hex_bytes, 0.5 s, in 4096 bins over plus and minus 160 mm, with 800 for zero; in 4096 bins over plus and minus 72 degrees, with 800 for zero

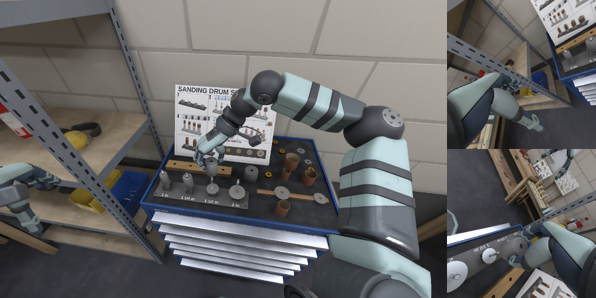R -37 376 338, 1 100 0, -96 0 -28, 31, tips 13 17 104, 20 61 105, 5 60 105, -9 36 47. L -318 275 156, 0 100 1, 39 1 -92, 81, tips 13 10 103, 18 -89 104, 3 -89 105, -11 -90 102. Base. Camera 548, 0 68 73, 100 0 0

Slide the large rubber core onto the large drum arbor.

80382091D80B814800CD2800800800800800800800800800800800800800800800800800800000800800800800800800800800800800800800800800800
